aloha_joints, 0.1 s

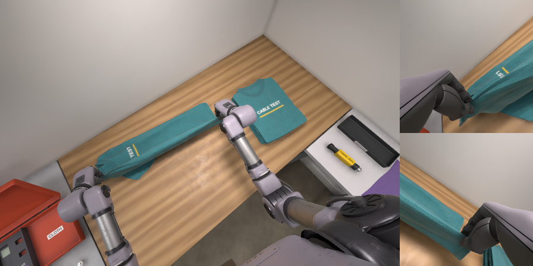R joints 1 5 100 5 -59 1, 503 -298 926, 8 0 -100, 100 0 8, 0, tips 14 36 125, 21 50 125, 5 52 126, -11 47 122, -28 48 109. L joints 0 6 100 5 -58 2, 500 301 926, 8 0 -100, -100 -1 -8, 1, tips 15 -36 125, 21 -51 126, 5 -52 126, -11 -47 122, -28 -49 110. Torso joints 607. Base. Camera 209 -27 1694, 32 -18 -93, -49 -87 0
[-0.002, 0.097, 1.747, 0.083, -1.015, 0.030, 0.01, 0.015, -0.036, 0.125, 0.021, -0.051, 0.126, 0.005, -0.052, 0.126, -0.011, -0.047, 0.122, -0.028, -0.049, 0.110, 0.010, 0.086, 1.740, 0.081, -1.025, 0.014, 0.00, 0.014, 0.036, 0.125, 0.021, 0.050, 0.125, 0.005, 0.052, 0.126, -0.011, 0.047, 0.122, -0.028, 0.048, 0.109, 0.607, 0.000, 0.000, 0.000]

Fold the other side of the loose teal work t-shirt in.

[-0.054, 0.094, 1.749, 0.073, -0.957, 0.029, 0.00, 0.021, -0.079, 0.102, 0.019, -0.027, 0.114, 0.005, -0.039, 0.119, -0.011, -0.046, 0.122, -0.029, -0.049, 0.110, -0.047, 0.083, 1.745, 0.069, -0.960, 0.013, 0.00, 0.021, 0.078, 0.103, 0.019, 0.028, 0.115, 0.005, 0.039, 0.119, -0.011, 0.047, 0.122, -0.029, 0.048, 0.109, 0.607, 0.000, 0.000, 0.000]
